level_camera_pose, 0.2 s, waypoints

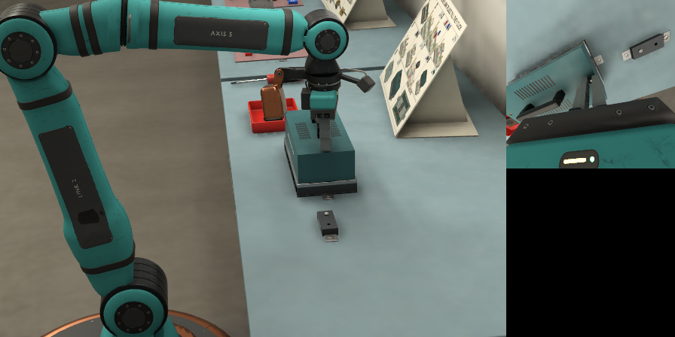R 109 671 1496, 0 100 0, -15 0 -99, 7. Base. Camera 782, -2 43 90, 100 5 0
R527668624500600500485500401007 B500500500

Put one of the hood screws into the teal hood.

R527667624500600500485500401000
